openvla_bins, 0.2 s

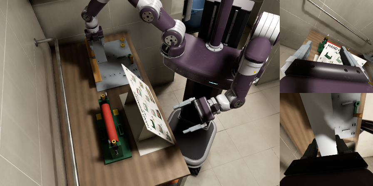R -249 -273 1379, 6 60 80, 95 -27 14, 58. L 166 106 949, -91 38 15, -33 -90 27, 94. Base. Camera 1170, -3 -60 -80

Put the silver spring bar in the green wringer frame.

117 149 109 129 128 129 125 128 128 128 128 128 128 255 128 128 128
